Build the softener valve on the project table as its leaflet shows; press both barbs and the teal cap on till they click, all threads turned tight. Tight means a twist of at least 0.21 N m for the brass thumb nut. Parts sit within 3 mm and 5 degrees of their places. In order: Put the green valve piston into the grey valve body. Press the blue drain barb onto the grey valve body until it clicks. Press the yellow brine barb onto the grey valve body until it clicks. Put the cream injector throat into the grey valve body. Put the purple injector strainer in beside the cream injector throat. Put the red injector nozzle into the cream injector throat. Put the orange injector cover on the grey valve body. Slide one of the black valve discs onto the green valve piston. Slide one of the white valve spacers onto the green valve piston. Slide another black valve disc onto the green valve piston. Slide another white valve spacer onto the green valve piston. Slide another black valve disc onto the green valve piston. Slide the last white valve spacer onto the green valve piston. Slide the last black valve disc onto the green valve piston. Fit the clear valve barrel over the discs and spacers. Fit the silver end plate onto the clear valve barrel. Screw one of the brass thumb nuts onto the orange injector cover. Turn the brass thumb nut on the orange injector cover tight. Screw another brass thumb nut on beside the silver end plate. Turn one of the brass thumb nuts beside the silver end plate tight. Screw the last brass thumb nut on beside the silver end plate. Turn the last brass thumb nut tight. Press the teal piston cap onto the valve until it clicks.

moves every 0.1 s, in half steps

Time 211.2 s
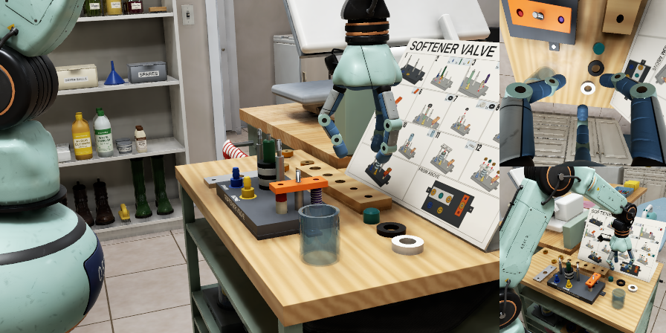C515 R542552452500600500599500489055t500465646i531517647m469518647e467447458

R552536429500516498500
R542540443500512498500
R525538465
R510532484498502500500
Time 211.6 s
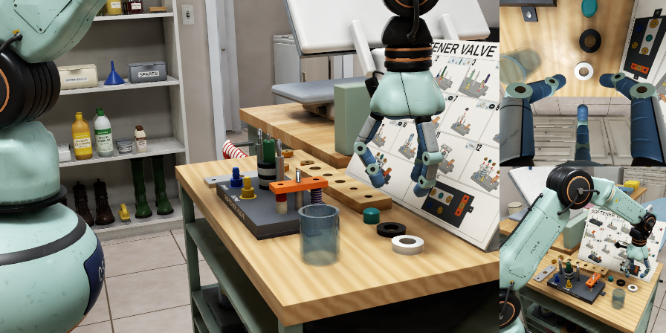C515 R551560440500600501598500479055t500465646i531517647m469518647e477455452

R502520496
hold
hold
hold
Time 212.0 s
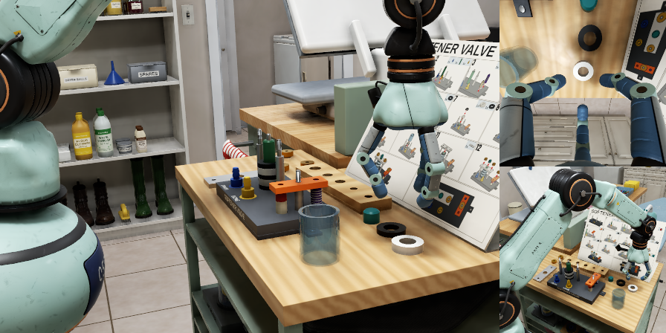C515 R552562439500600500598500479055t500465646i531517647m469518647e478456452

R500512500
R502528500
R502544500
R500554502
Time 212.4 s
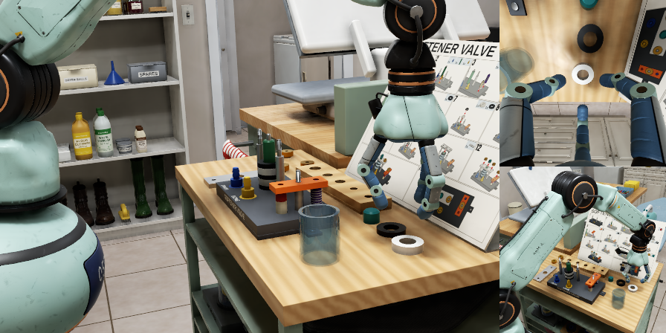C515 R552568439500600500598500479055t500465646i531517647m469518647e480459452

R498560502
R500556500
R500542500
R500526500
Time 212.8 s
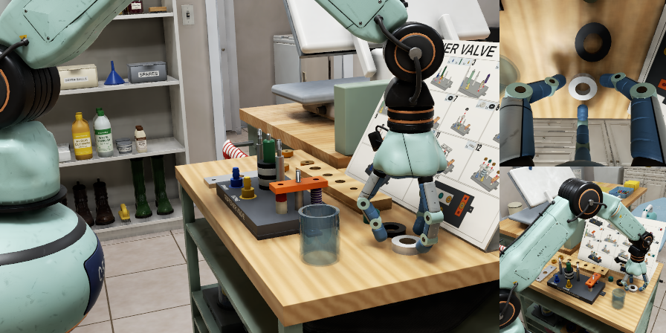C515 R552579440500600500598500479055t500465646i531517647m469518647e485464451

R500512500
hold
hold
Rt500511500i489495500m511494500
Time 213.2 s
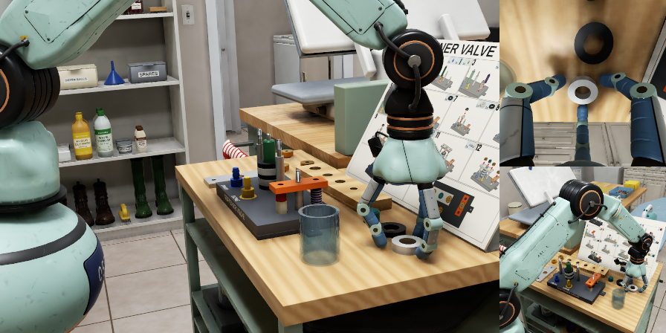C515 R552581440500600500598500479054t500465646i531517647m469518647e485465451

hold
Rt500502500i498499499m502499499
Rt500503499i495497498m506497498
Rt500507497i490494495m511494495
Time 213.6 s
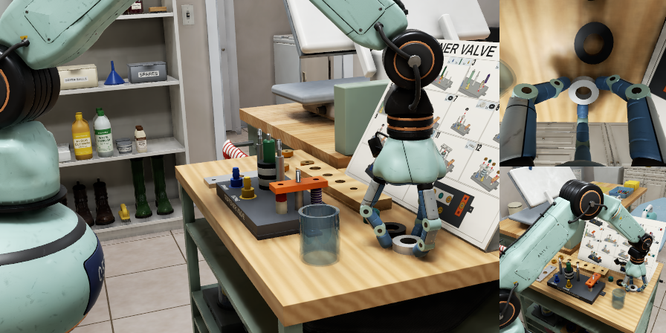C515 R552581439500600500598500479041t500472646i525514646m475514646e485465451

Rt500511496i485492494m515491494
hold
Ri487493495m513493495
R500492500
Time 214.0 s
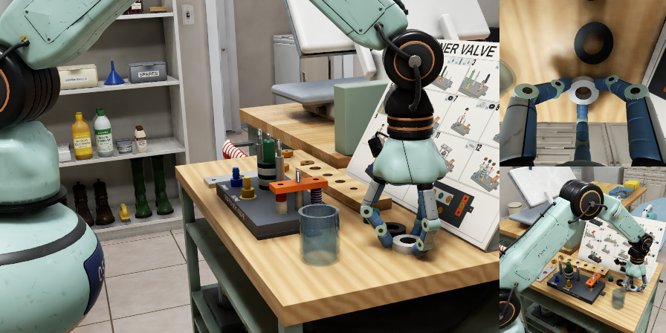C515 R552581440500600500598500479037t500474646i523513646m477513646e485465451

R500478500
R500458500
R500438500
R498420504
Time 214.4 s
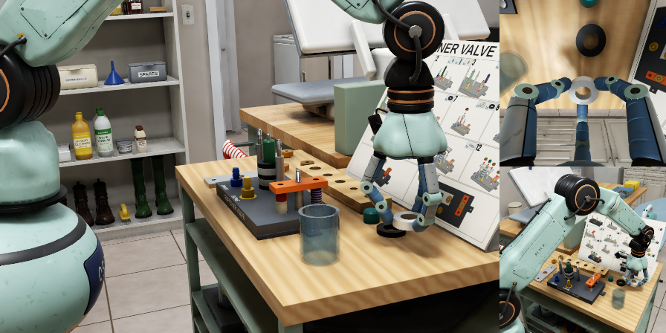C515 R552570440500600500598500479037t500474646i523513646m477513646e482460452

R492410510
R481414525500496500500
R467434545500490500500
R454450565500484500500
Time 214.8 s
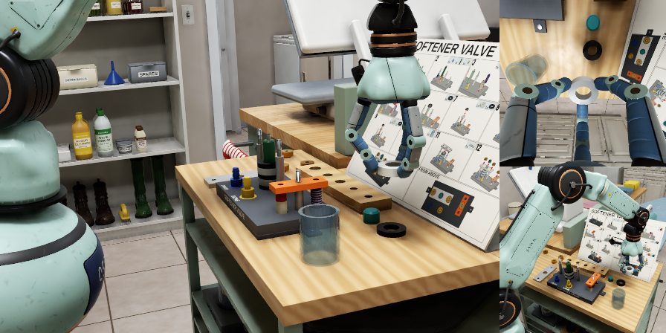C515 R546553447501600500599499484037t500474646i523513646m477513646e472451455

R446466576500482502500
R440472582502480502500
R438474582502478502500
R438474582500478500500
